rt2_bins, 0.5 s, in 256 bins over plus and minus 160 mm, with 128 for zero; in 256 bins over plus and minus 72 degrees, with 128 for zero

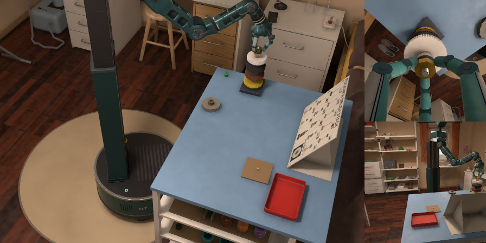R 636 11 253, 0 0 -100, -97 23 0, 34, tips 0 -24 153, 22 13 153, -22 13 153. Base. Camera 2 -1736 1545, 10 70 -70, 99 -14 1

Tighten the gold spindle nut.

0 128 128 128 128 128 59 229 128 142 120 113 119 118 143 119 117 128 128 128
